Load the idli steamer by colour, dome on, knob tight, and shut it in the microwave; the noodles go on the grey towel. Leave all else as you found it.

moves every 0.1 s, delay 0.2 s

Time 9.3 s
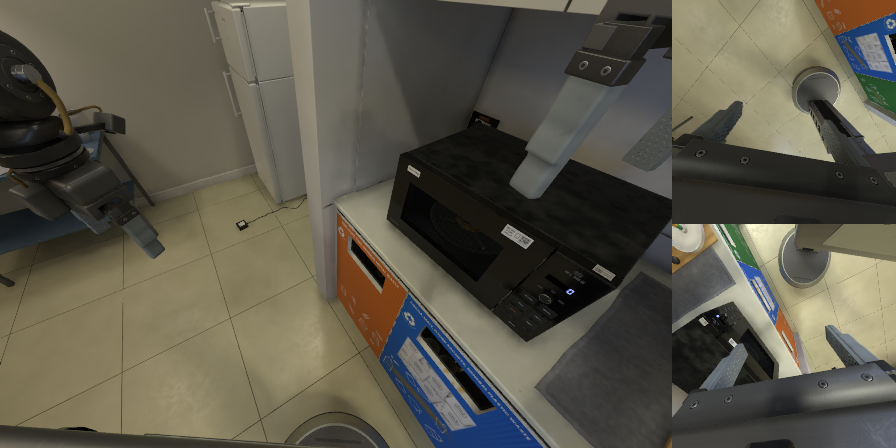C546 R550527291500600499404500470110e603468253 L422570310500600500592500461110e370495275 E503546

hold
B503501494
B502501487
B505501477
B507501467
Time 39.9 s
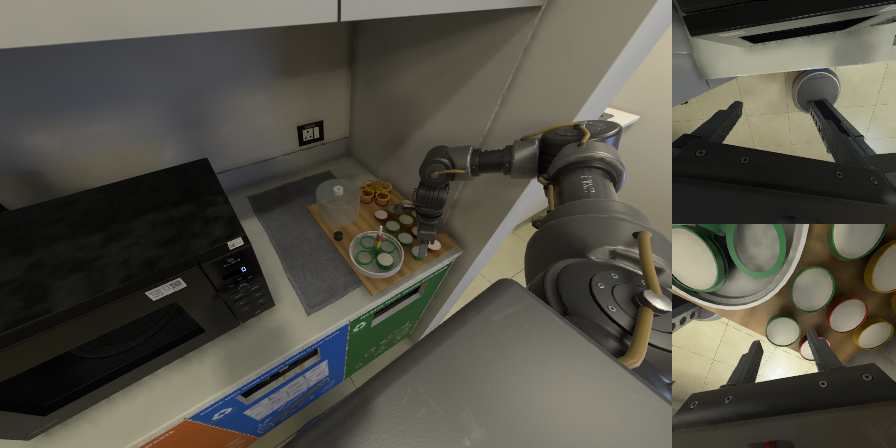C546 R570653373512599497526500597062e607556348 L391570251500600500598500521110e368495193 E468546

hold
R500503500
R500507500
R500512500
R499513501
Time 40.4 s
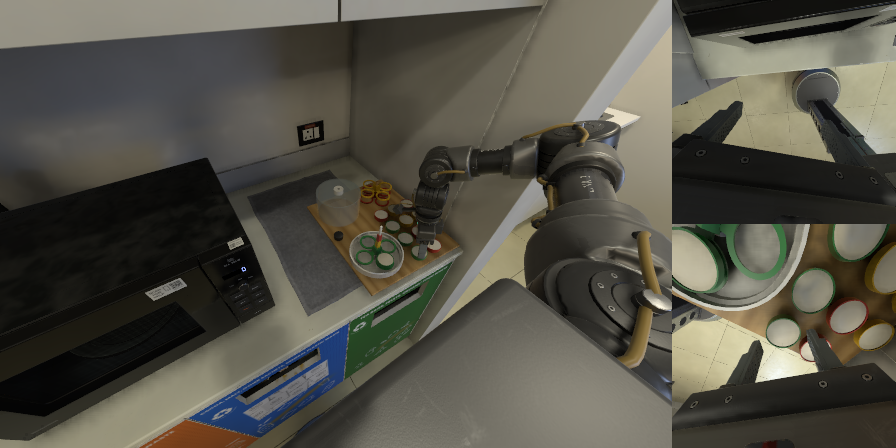C546 R570654373512599497526500597062e607556348 L391570251500600500598500521110e368495193 E468546

R499512501
R499509500
R500505500
hold
hold
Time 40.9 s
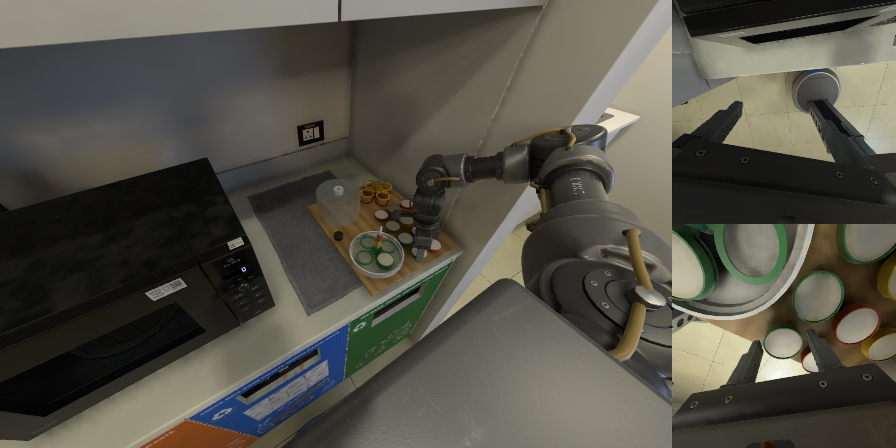C546 R569660373512599497526500597062e605558349 L391570251500600500598500521110e368495193 E468546

R500500500500500500486
hold
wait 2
R500499499
hold
hold
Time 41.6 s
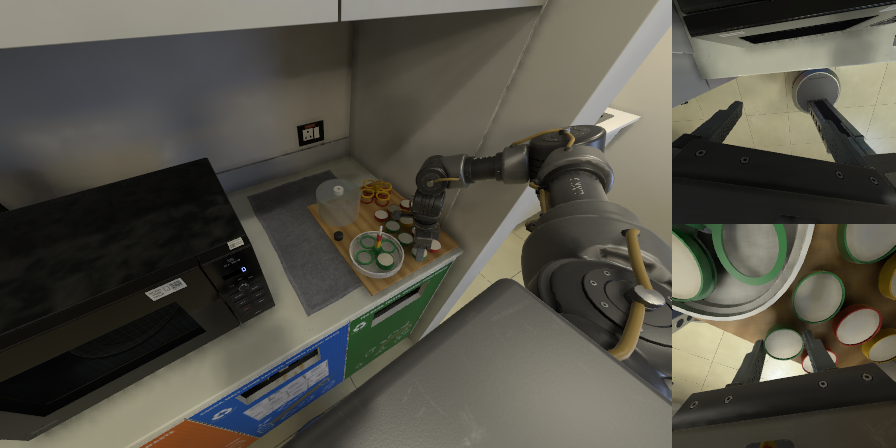C546 R569660373512599497526500597051e605558349 L391570251500600500598500521110e368495193 E468546

hold
R500496500
R499490501500501500500
R495482503500502500500
R490477505500503500500
R480474511500506500500
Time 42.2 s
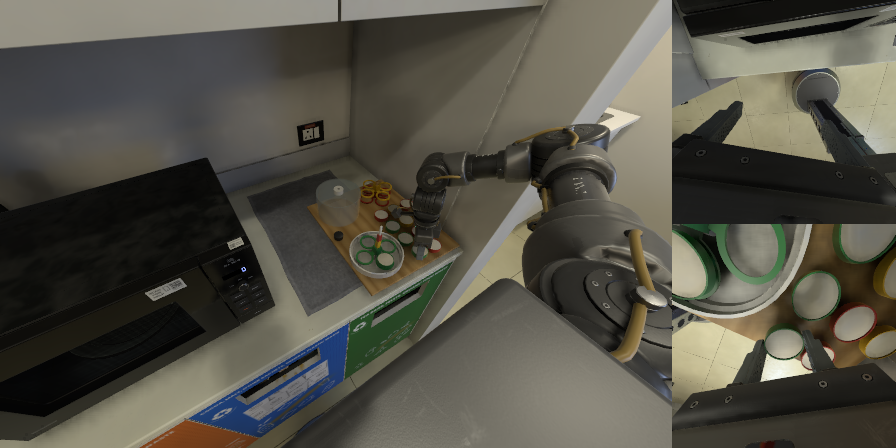C546 R569656373512599497527500596051e605557349 L391570251500600500598500521110e368495193 E468546

R470473517500510499500e473481517
R461474523500513499500e459473522
R457475526500514499500e456475521
R454479524500514500500e451479519
R454484520500514500500e452487516
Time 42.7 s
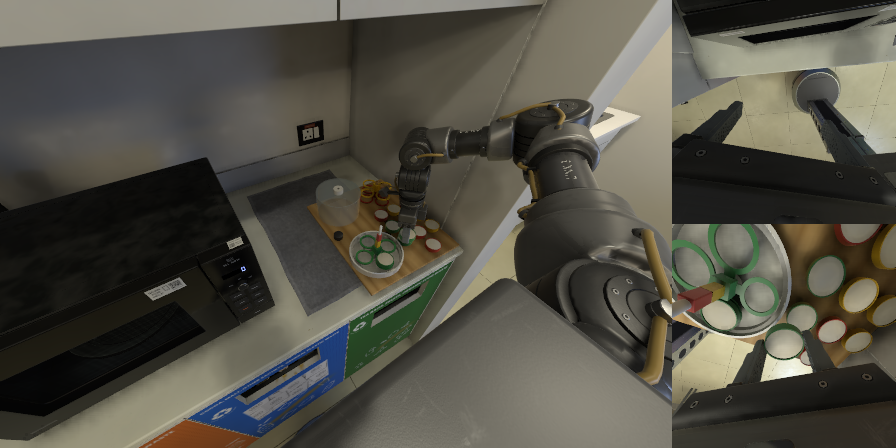C546 R553643382511599495543500590051e591547357 L391570251500600500598500521110e368495193 E468546

R455495512500514500500e456495513
R461509502500514500500
R469520493500514500500
R478525489500512500500
R488523488500508500500
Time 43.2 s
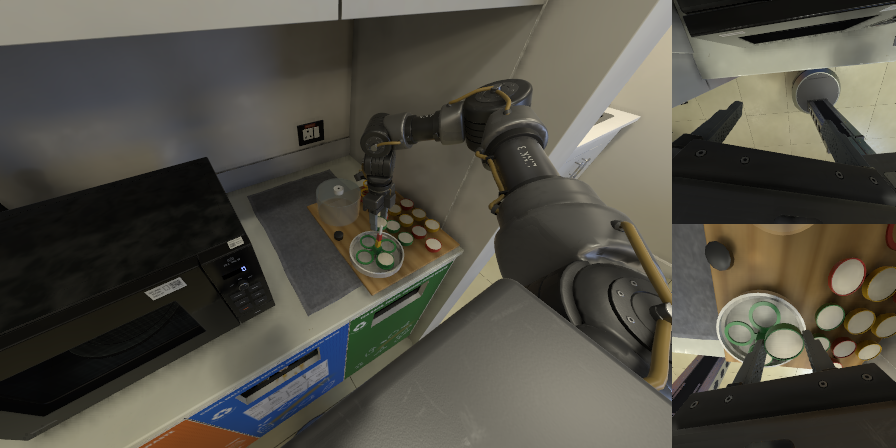C546 R532644386510599491566500575051e571547363 L391570251500600500598500521110e368495193 E468546

R494516491501505501500
R498508495
hold
hold
hold
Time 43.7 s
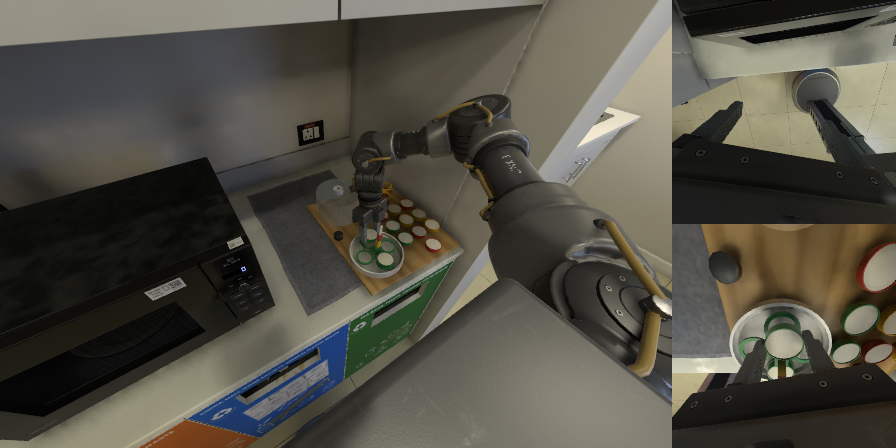C546 R529650383509599492571500571051e569552363 L391570251500600500598500521110e368495193 E468546

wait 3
R499502500
R497506501
R497510501
R499511500
R500510500
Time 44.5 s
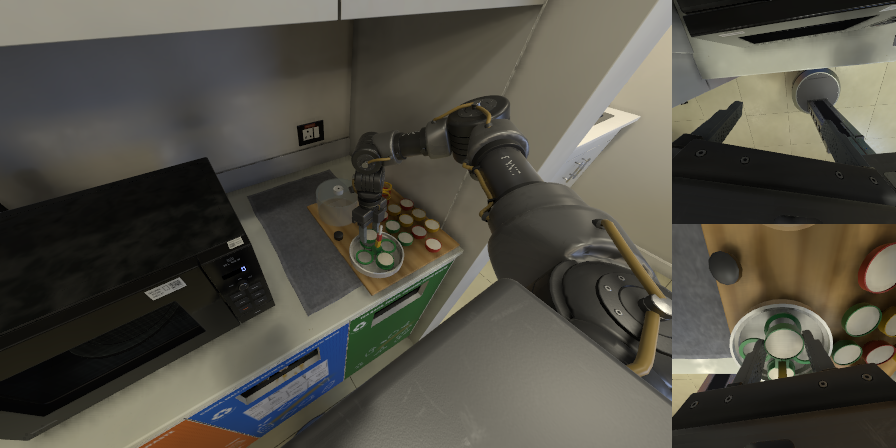C546 R528651383509599492571500571051e568553364 L391570251500600500598500521110e368495193 E468546

R501508500
R500505500
R500503500
R499502500
hold
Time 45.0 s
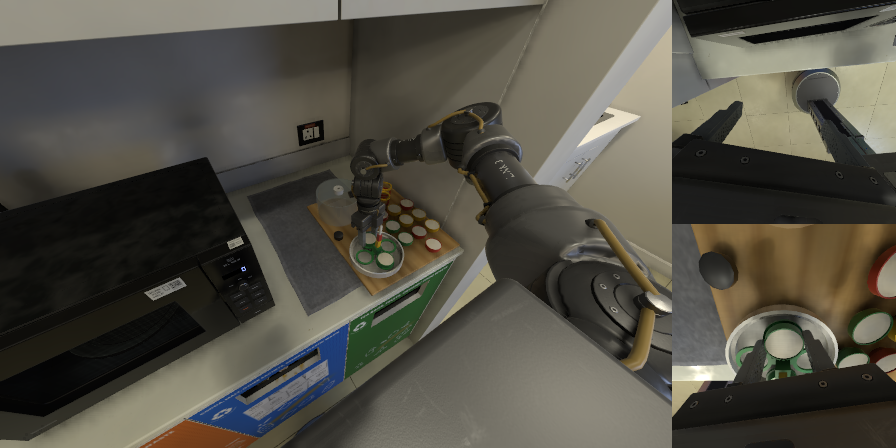C546 R528656383509599492571500571051e567555364 L391570251500600500598500521110e368495193 E468546

hold
hold
R501500500500501500511
hold
hold
hold
